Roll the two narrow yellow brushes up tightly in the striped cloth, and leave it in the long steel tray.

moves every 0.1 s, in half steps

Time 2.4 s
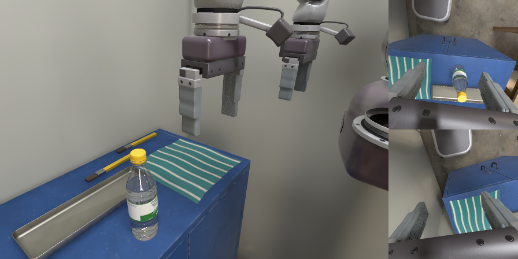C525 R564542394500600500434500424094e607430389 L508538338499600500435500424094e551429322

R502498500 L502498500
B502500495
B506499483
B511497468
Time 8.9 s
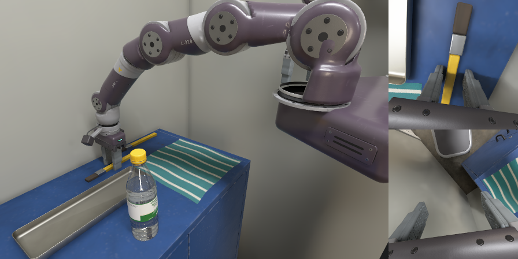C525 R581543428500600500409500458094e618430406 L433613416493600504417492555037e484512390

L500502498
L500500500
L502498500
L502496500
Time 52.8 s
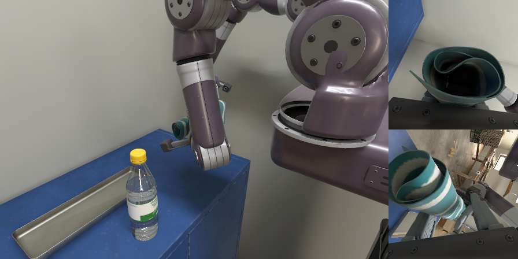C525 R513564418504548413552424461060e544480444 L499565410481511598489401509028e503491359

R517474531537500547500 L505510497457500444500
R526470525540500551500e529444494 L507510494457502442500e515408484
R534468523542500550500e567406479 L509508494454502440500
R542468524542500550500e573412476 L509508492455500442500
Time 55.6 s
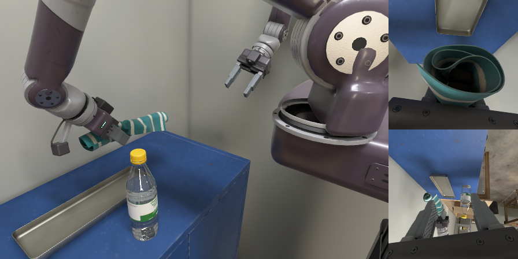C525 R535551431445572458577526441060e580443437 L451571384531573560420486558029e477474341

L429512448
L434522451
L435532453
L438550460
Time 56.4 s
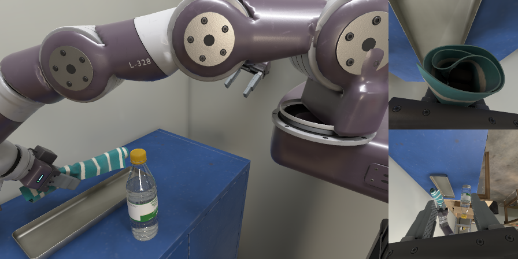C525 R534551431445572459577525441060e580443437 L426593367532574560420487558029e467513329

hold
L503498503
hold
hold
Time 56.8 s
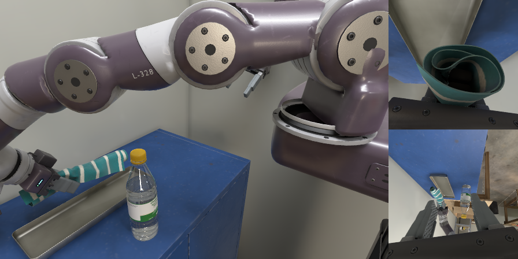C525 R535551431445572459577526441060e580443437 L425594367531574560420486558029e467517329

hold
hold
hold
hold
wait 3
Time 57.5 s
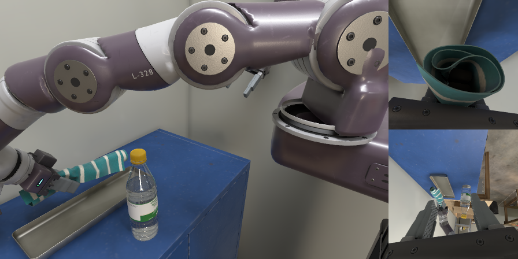C525 R535551431445572459577525441060e579443437 L425594367531574560420486558029e467517329

hold
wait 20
L504518499
L506538499e508554498
Re498500502 L513542493e503536497
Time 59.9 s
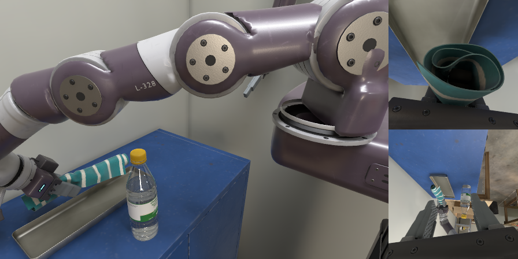C525 R535551431445572459577526441060e580444436 L426598367531574560420486558029e468523329

L518534488e501512494
L520526488e501502494
L522524487
L520522488
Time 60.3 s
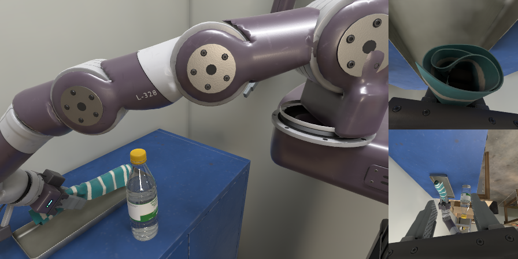C525 R535551431445572458577525441060e579443437 L429606364531574560420486558029e468524327

L518518488
L512512491
L507506496
L506502499
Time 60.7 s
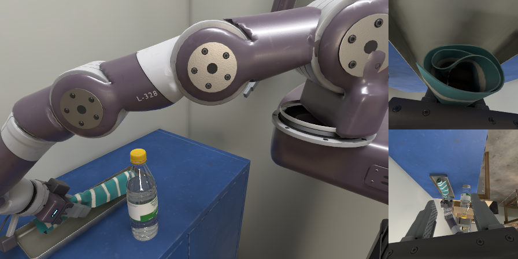C525 R535551431445572458577525441060e579443437 L431609362531574560420486558029e469525326

hold
hold
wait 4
L504496501
hold
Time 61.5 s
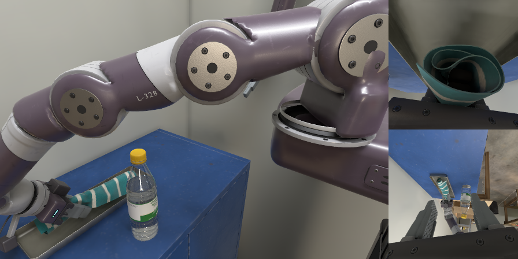C525 R535551431445572458577525441060e579443437 L432609363531574560420486558029e468525326

hold
hold
L502498500500500500517
hold
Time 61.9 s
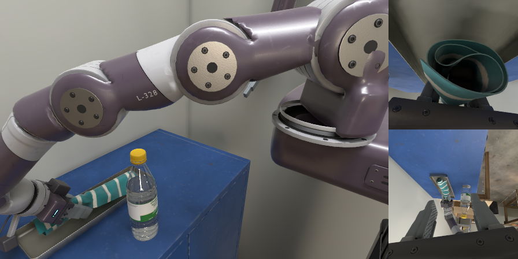C525 R535551431445572458577525441060e579443437 L432609363531574560420486558045e469525326

hold
hold
L502484498
L499462494
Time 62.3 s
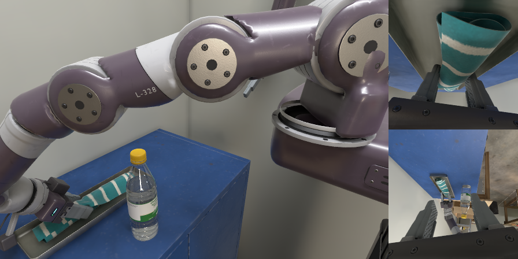C525 R535551431445572458577525441060e579443437 L431607362531574560420486558046e468523326

L498448490
L497444486
L496438480
L495432475
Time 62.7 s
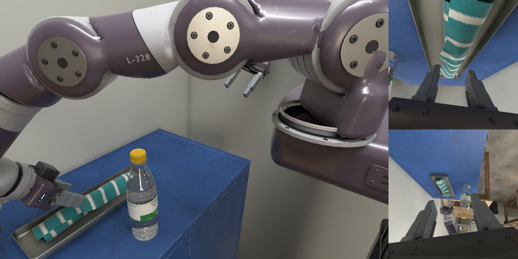C525 R535551431445572458577525441060e579443437 L430595359530574560420486558046e466511324

L495428468
L497428466
L498442474
L499472488
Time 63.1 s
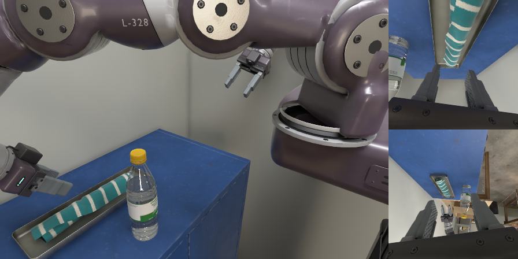C525 R535551431445572458577526441060e579443437 L429582352530574560420486558046e467499320

hold
hold
hold
hold
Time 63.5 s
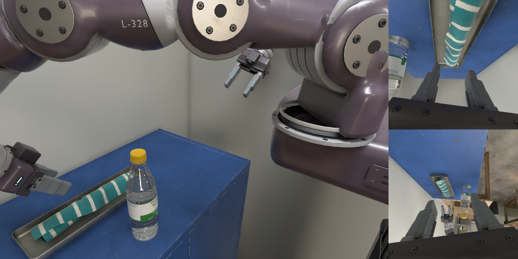C525 R535551431445572458577525441060e579443437 L428582352531574560420486558046e467499320

hold
hold
hold
hold
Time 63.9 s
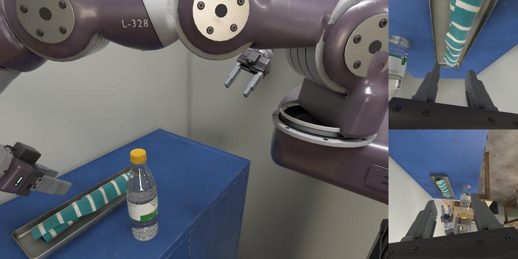C525 R535551431445572459577525441060e579443437 L428582352531574560420486558046e467499320

hold
hold
hold
hold
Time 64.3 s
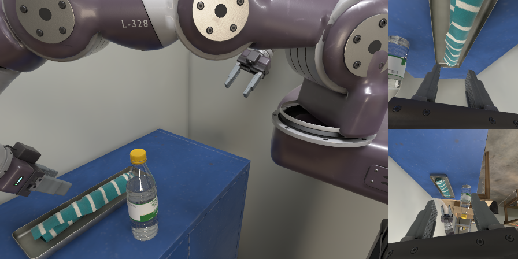C525 R535551431445572458577525441060e579443437 L428582352531574560420486558046e467499320

done
